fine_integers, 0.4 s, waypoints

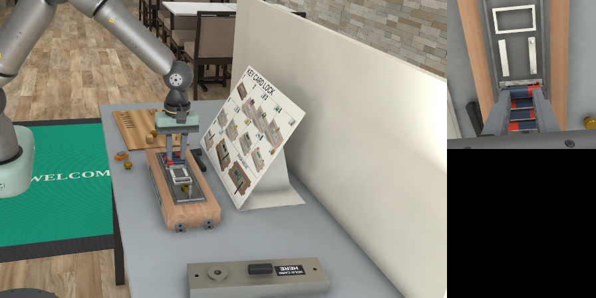R 530 -174 85, 0 0 -100, -100 0 0, 26. Base. Camera 286 -1308 656, 29 86 -43, 96 -29 6
52981,-17429,8478,22198,-22178,12,2567,0,0,0

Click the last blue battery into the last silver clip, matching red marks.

52979,-17461,6926,22202,-22182,13,2567,-1,0,0
